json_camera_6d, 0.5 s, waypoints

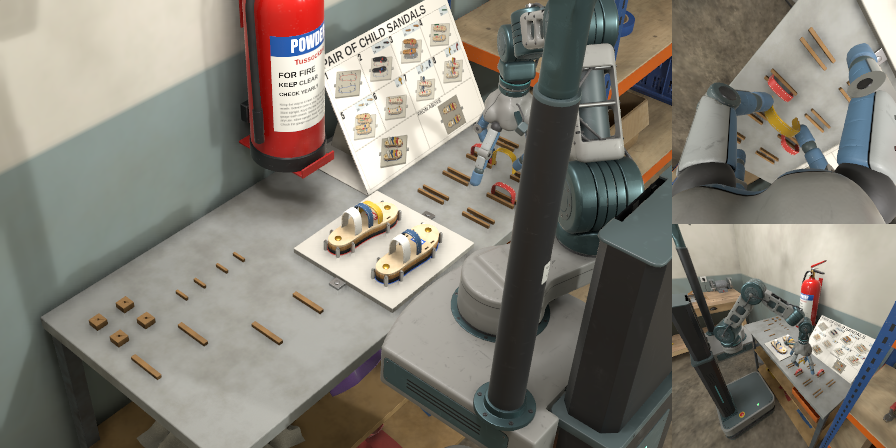R 339 -135 1990, 0 77 64, -75 -43 51, 44, tips 0 -30 156, 99 0 155, 0 32 157, -98 0 156. Base. Camera 1263, 0 -77 -63
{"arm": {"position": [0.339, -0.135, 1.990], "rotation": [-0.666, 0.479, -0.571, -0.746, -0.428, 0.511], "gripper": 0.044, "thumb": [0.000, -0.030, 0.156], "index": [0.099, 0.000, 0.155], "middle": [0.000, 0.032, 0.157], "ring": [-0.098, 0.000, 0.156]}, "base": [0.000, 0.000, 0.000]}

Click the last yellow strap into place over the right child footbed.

{"arm": {"position": [0.248, -0.088, 1.913], "rotation": [-0.672, 0.466, -0.576, -0.740, -0.434, 0.514], "gripper": 0.029, "thumb": [0.000, 0.000, 0.138], "index": [0.098, 0.000, 0.156], "middle": [0.000, -0.016, 0.124], "ring": [-0.097, 0.000, 0.156]}, "base": [0.000, 0.000, 0.000]}
